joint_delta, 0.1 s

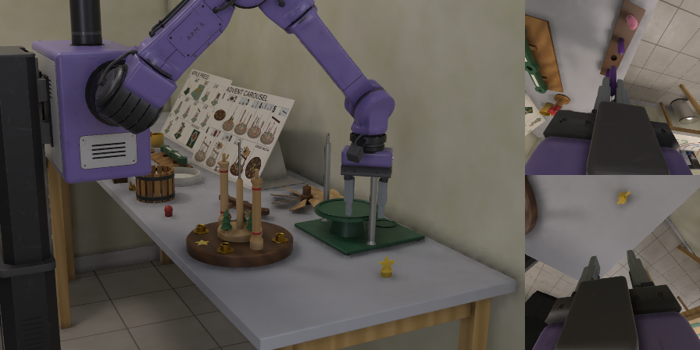R joints 145 17 -7 101 -1 -49 -44, 499 -360 171, 0 0 -100, 79 -62 0, 52. L joints 145 122 57 84 -86 -121 -79, 268 743 138, -1 18 -98, -100 -7 -1, 12. Torso joints 755. Base. Camera -245 -1464 591, 41 87 -26, 90 -43 0

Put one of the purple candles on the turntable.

R499500500500500501499500 L449459573550633362703488 T501 B500500500
